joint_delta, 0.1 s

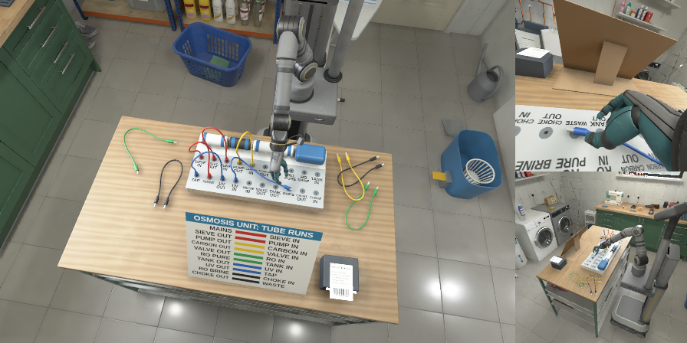R joints 49 19 43 119 -19 3 44, 544 -22 103, 23 42 -88, 88 -48 0, 18, tips 13 18 105, 13 61 105, 6 37 62. Torso joints 564. Base. Camera 1078 -64 1191, -45 -5 -89, -14 99 2

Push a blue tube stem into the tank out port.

R707591684525497454452500t500500500i500500499m500500500 B500500500
